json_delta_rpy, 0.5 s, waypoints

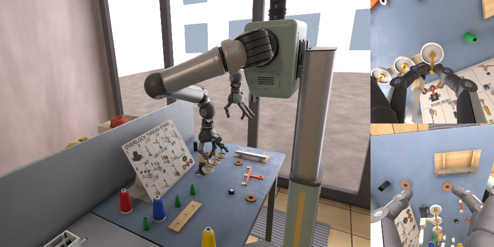R 324 -302 247, 0 0 -100, -100 0 0, 69, tips 0 -44 145, 23 103 129, 0 43 147, -23 100 132. L 320 82 154, 1 0 -100, 49 87 0, 5, tips 0 12 145, 23 -102 129, 0 -11 146, -23 -102 129. Base. Camera -169 1039 701, 51 -80 -33, -85 -52 -5

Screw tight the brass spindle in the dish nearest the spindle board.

{"right": {"position": {"x": 0.3, "y": 0.0, "z": 0.0}, "rotation": {"roll": -0.1, "pitch": -0.1, "yaw": -0.2}, "thumb": {"thumb_x": 0.0, "thumb_y": -0.1, "thumb_z": 0.0}, "index": {"index_x": 0.0, "index_y": -0.5, "index_z": 0.3}, "ring": {"ring_x": 0.0, "ring_y": 3.2, "ring_z": -3.1}}, "left": {"position": {"x": -1.0, "y": -0.4, "z": -0.6}, "rotation": {"roll": 0.6, "pitch": 0.3, "yaw": -33.9}, "grip": 0.00, "thumb": {"thumb_x": 0.0, "thumb_y": -13.6, "thumb_z": -6.1}, "index": {"index_x": 0.0, "index_y": 6.2, "index_z": 5.2}, "middle": {"middle_x": 0.0, "middle_y": 18.4, "middle_z": -8.5}, "ring": {"ring_x": 0.0, "ring_y": 6.0, "ring_z": 5.0}}, "base": {"forward": -0.7, "left": -0.1, "turn_left": 0.0}}
